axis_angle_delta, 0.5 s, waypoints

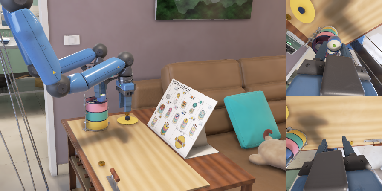R 519 -141 1016, 0 0 -100, 7 -100 0, 51. L 470 85 1017, 0 -1 -100, -74 -67 0, 47. Base. Camera 3 -1484 1539, 39 87 -31, 91 -40 3

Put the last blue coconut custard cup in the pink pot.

right position: 0.0 0.0 0.0; rotation: 0.08 -0.21 0.97 0.3
left position: 0.5 3.2 -0.1; rotation: 0.03 -0.02 -1.00 8.1; gripper: 3.9
base: 0.0 0.0 0.0
